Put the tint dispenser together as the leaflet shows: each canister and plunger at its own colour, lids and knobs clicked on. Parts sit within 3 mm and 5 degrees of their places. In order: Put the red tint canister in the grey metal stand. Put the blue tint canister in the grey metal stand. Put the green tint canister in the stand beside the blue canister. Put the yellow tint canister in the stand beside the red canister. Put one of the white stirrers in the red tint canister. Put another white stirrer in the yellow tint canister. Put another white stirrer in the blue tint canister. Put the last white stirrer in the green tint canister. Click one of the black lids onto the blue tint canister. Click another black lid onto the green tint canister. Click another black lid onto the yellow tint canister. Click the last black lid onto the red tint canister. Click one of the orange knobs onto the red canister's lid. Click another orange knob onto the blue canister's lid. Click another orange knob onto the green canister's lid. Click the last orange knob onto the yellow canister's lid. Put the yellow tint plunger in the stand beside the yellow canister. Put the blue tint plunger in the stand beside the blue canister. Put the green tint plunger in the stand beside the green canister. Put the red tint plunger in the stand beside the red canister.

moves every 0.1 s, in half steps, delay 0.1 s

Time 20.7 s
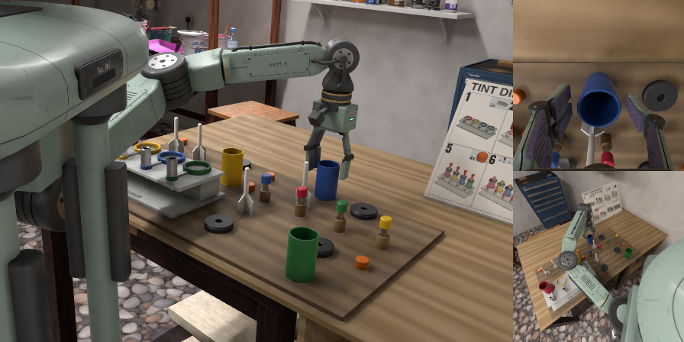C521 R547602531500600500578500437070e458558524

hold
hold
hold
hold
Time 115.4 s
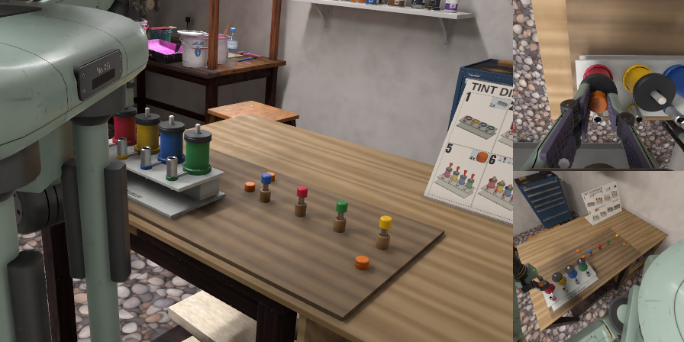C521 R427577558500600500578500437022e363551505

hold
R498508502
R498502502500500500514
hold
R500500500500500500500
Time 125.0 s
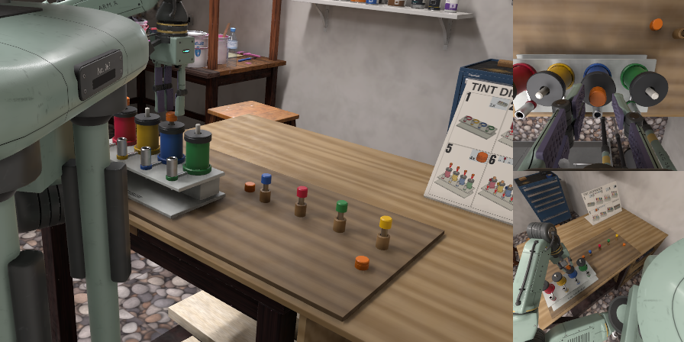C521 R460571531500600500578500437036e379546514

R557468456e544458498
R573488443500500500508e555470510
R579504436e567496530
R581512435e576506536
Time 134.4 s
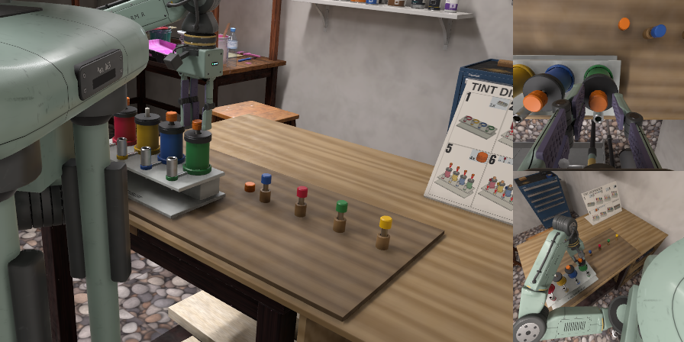C521 R475574520500600500578500437036e394550524

R524472530500496500500
R540504549500490500500
R554536559500486500508
R562564557500484500500
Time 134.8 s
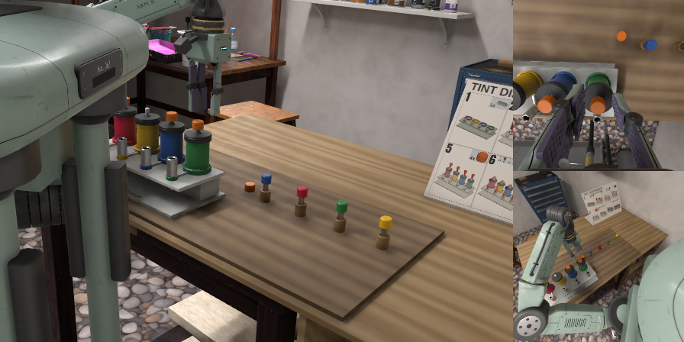C521 R481571527500600500581500441036e401549526

R562578547502484500500e540522519
R561588533502484500500e536526518
R556590518502484498500e532530518
R551592500502484498500e528530517
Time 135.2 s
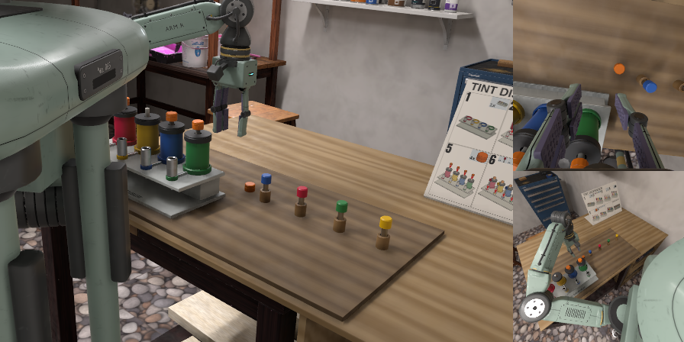C521 R495588536499600499587500451044e410555531

R544588485502486500500
R533568479502490500500
R521548480
R510522488
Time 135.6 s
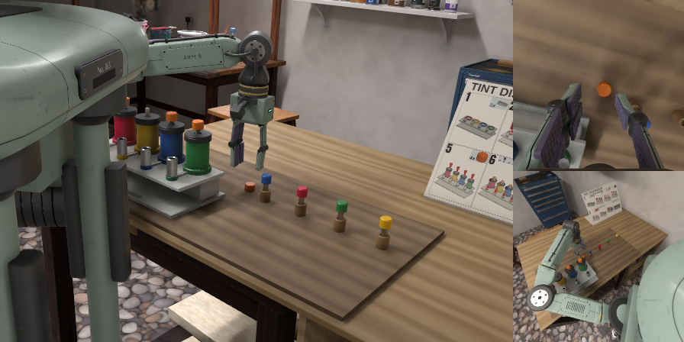C521 R503605534499600500591501459044e415560533

R503508495500500498500
R500500500
hold
R500502500
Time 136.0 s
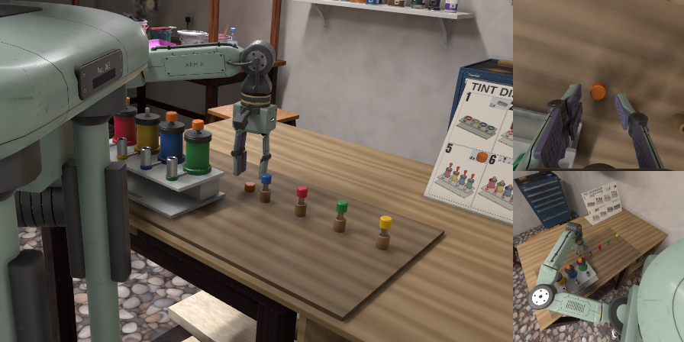C521 R504606533500600500591500460044e415561533

R500512500
R498522500
R498532500
R500536500
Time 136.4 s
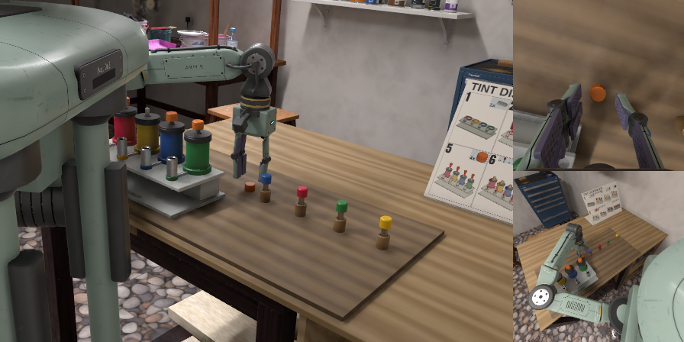C521 R504610533500600500591500460044e414563534

R500530498
R500520500e498502500
R500508500
hold
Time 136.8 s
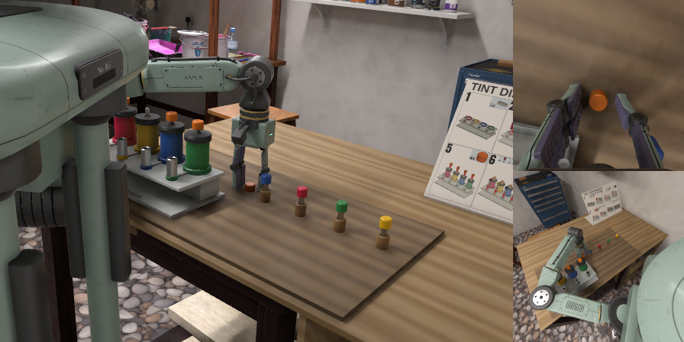C521 R504615533500600500591500460044e414565535

hold
R500500500500500500468
hold
hold
hold
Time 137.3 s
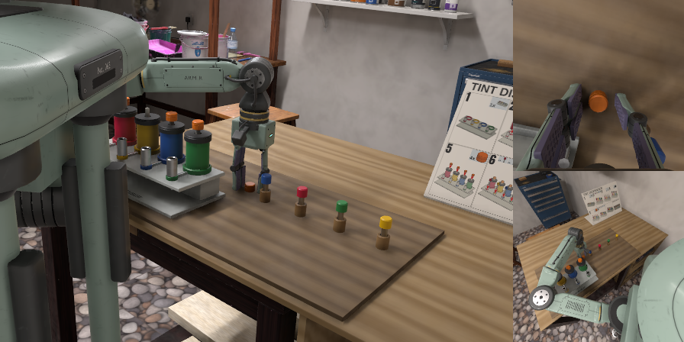C521 R504615533500600500591500460037e414565535

hold
hold
hold
hold
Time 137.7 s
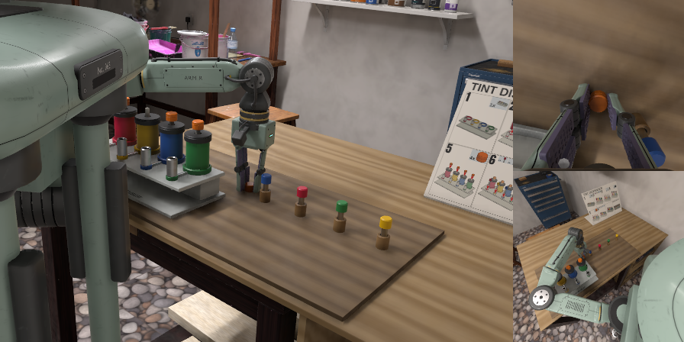C521 R504615533500600500591500460022e414565535

R500490500
R498474500
R490450502500502500500
R476424505500504500500
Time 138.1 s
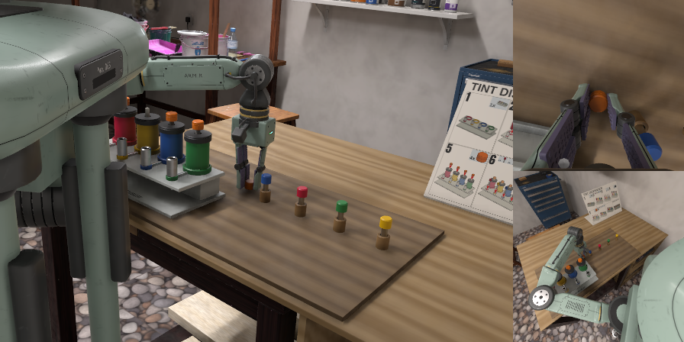C521 R503612533500600500591500459022e414563534

R465410507500506500500e477462484
R457408510500506500500e472460481
R449408512500506502500e468462480
R441412513498506502500e466468480
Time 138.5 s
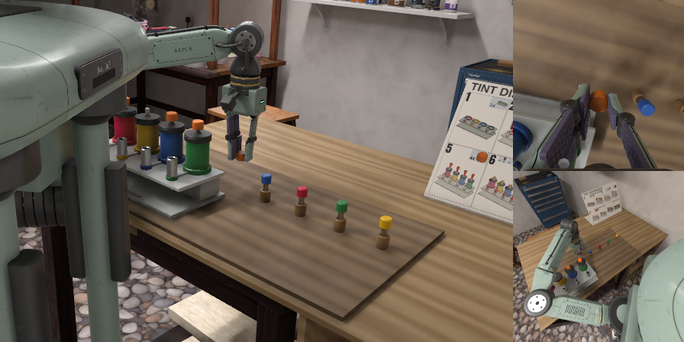C521 R495592535501600500590500455022e407554530

R436420514498506502500e459474479
R428426516500508500500
R419432515500508500500
R414442519500506502500
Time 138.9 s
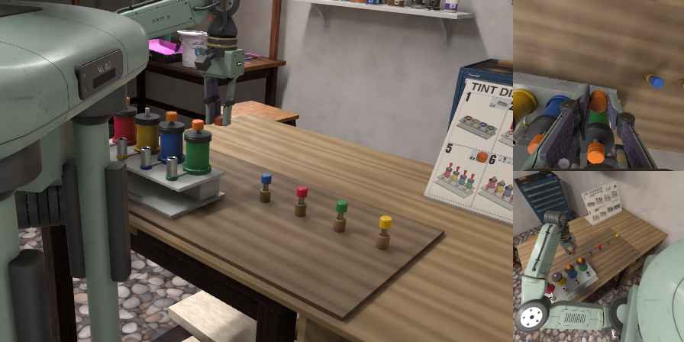C521 R481575537501600500587499451022e397550526

R406452520498506502500e437482467
R404466520498506502500e428472453
R402474521500506502500e427476447
R404484520500506502500e431486450
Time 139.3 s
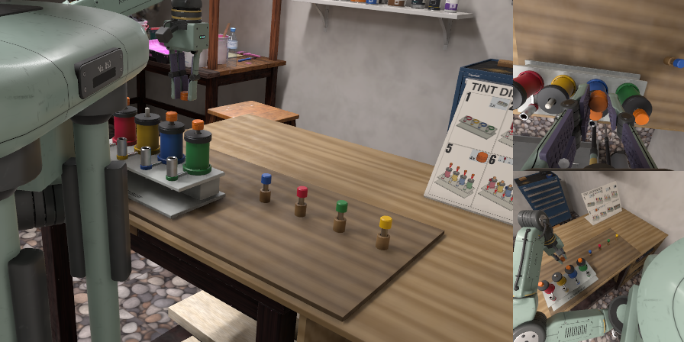C521 R460565542500600500585500447022e382546517

R416494518500504500500e443490456
R439500514500502500500e459498469
R463500509e478500482
R485500505
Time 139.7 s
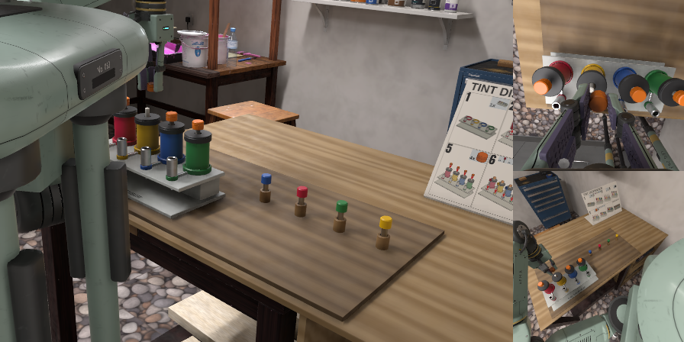C521 R444564545501600500583499444022e372545509

hold
hold
hold
R500516498
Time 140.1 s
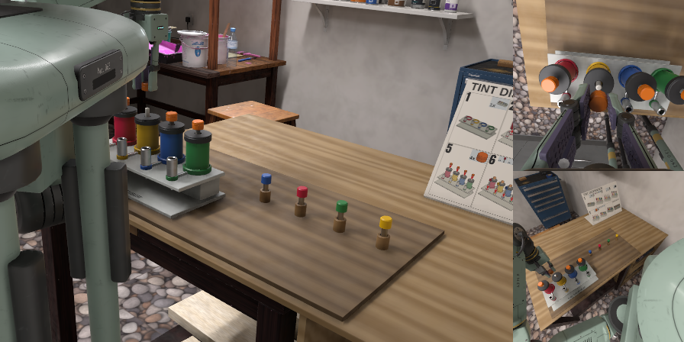C521 R443564546500600500583500444022e372545509

R499534496
R500540498
R500538500
R500532500
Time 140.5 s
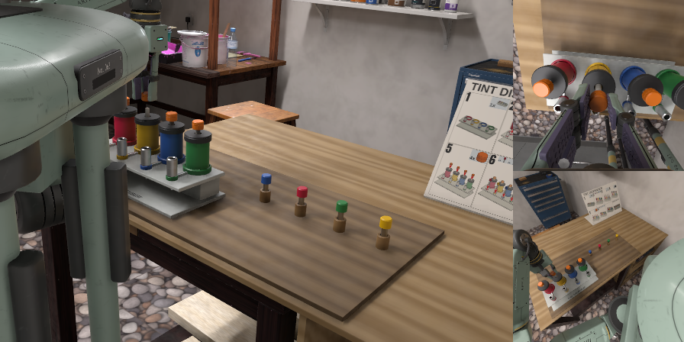C521 R443572545500600500583500444022e369550510

R500524500
R500518500e494504499
R500518500e493502497
R500518500
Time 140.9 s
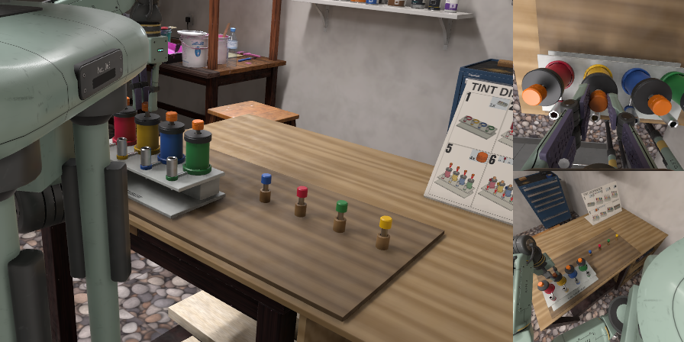C521 R443576545500600500583500444022e368551510

R500516500
R500518500
hold
hold
R500508500
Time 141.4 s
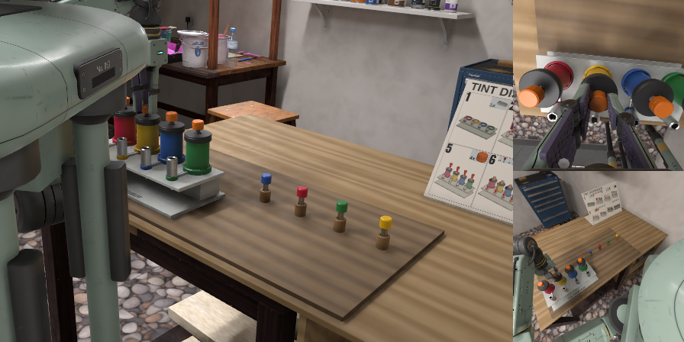C521 R443577545501600501583500444022e368552510

R500502500498500502514
R500500500
hold
hold
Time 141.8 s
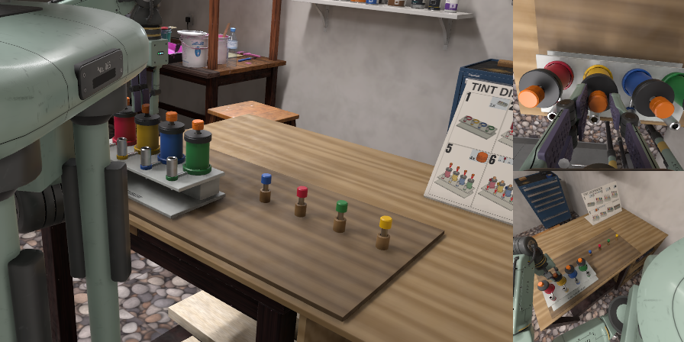C521 R443577545500600500583500445035e368551510

R500496500
R500482500
R502466500
R521454492
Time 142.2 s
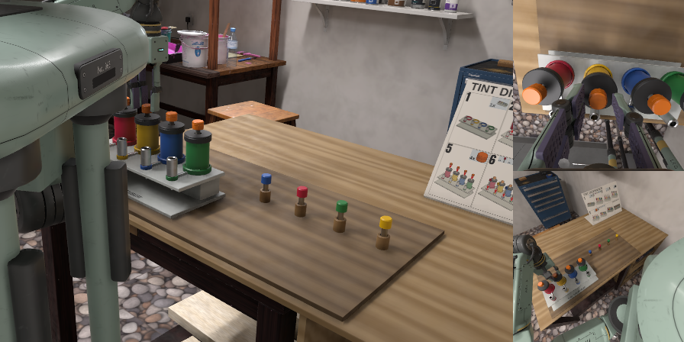C521 R443573545500600500583500445036e369550510

R544454483500502500500
R570468472e549464511
R590484462500502500506e558464513
R596498459e562470517
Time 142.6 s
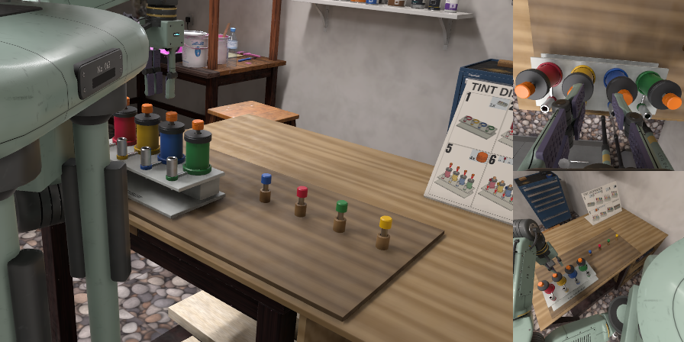C521 R457566539499600500582501443036e380542513

R598506459500502498500e567490532
R596510457e573506539
R598514457500502498500e578504536
R596516457e582512537
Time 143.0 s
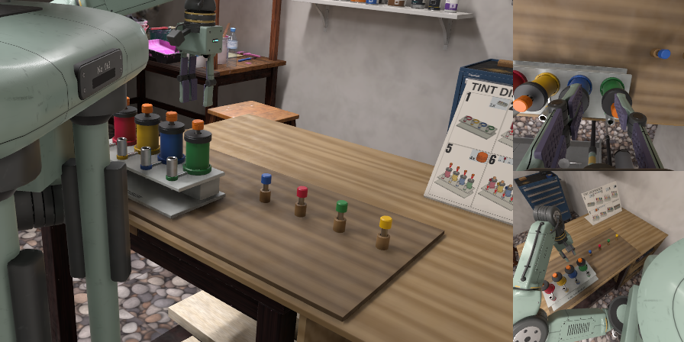C521 R478568530500600500582500442042e396541519

R598518457500502498500e588510532
R596520457e585500516
R597520455500502500500e590506515
R595520453e595518518
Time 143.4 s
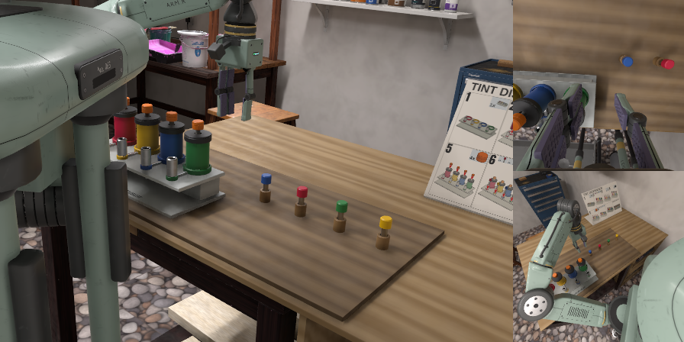C521 R499571520499600500581501441042e415542524

R595524455500502498500
R591524456
R593526452502502498500
R591526452502502498500e584500484
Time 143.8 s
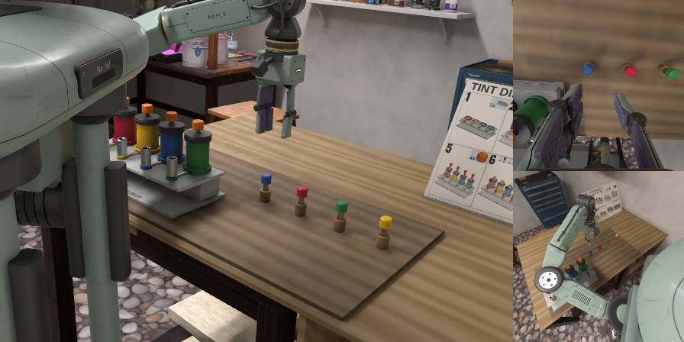C521 R520577510499600500580501440042e436544525

R593526452500502498500e591516485
R591526452500502498500e595532486
R590530450500502498500
R586528449502502498500
